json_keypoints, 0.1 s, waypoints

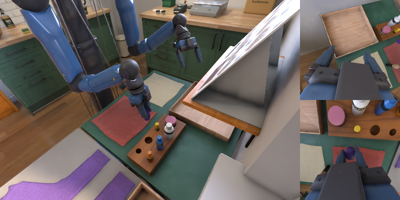R 442 -107 91, 20 6 -98, 24 -97 -1, 32. L 480 245 184, 56 -32 -76, -50 -86 0, 94. Base. Camera 781 -453 608, -49 55 -68, 79 61 -7
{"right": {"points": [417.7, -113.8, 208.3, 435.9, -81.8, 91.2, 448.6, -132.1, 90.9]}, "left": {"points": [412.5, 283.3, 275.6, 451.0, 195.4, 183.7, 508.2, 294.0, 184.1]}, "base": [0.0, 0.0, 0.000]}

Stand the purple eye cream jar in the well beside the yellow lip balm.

{"right": {"points": [445.9, -153.2, 215.1, 465.4, -125.5, 97.8, 475.9, -169.2, 97.8]}, "left": {"points": [413.7, 282.5, 276.6, 451.7, 195.3, 183.9, 508.3, 294.3, 184.1]}, "base": [-0.1, -0.1, 0.000]}
